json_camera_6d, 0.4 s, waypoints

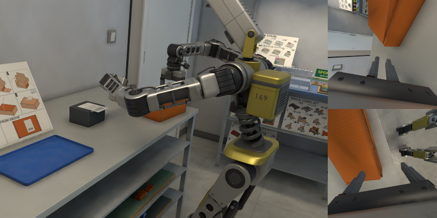R 37 -72 1527, -8 95 30, 81 24 -54, 101. L -183 -68 1528, 24 22 95, -29 95 -14, 19. Base. Camera 540, 10 -95 -31
{"right": {"position": [0.037, -0.072, 1.527], "rotation": [0.580, -0.201, 0.789, 0.811, 0.237, -0.536], "gripper": 0.101}, "left": {"position": [-0.183, -0.068, 1.528], "rotation": [0.927, 0.241, -0.287, -0.291, 0.946, -0.145], "gripper": 0.019}, "base": [0.000, 0.000, 0.000]}

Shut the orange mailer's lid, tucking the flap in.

{"right": {"position": [0.041, -0.032, 1.533], "rotation": [0.580, -0.202, 0.789, 0.811, 0.231, -0.537], "gripper": 0.101}, "left": {"position": [-0.189, -0.058, 1.460], "rotation": [0.985, 0.109, 0.136, -0.114, 0.993, 0.031], "gripper": 0.026}, "base": [0.000, 0.000, 0.000]}
